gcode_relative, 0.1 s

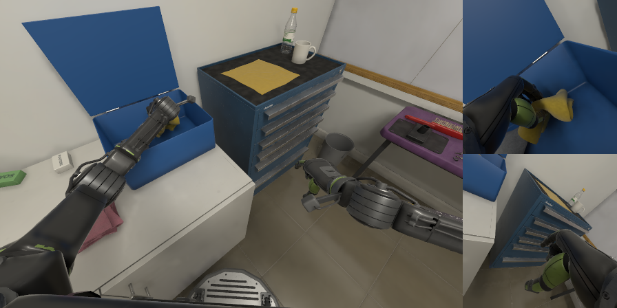R 401 -198 125, 27 8 -96, 94 16 28, 54, tips 15 -1 125, 15 94 125, 7 43 74, -10 41 66, -21 39 60. L 716 330 102, 28 20 -94, -71 -62 -34, 11, tips 13 -35 124, 21 -60 125, 4 -62 125, -12 -58 122, -28 -58 109. Base. Head 3 49. Camera 101 3 582, 66 3 -75, 5 -100 0

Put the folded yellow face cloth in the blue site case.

T1 G91 G1 X0.0 Y0.0 Z0.0 A0.0 B0.0 C0.0 S54.4
T2 G91 G1 X-6.2 Y-5.5 Z-1.7 A0.0 B0.0 C0.0 S0.0
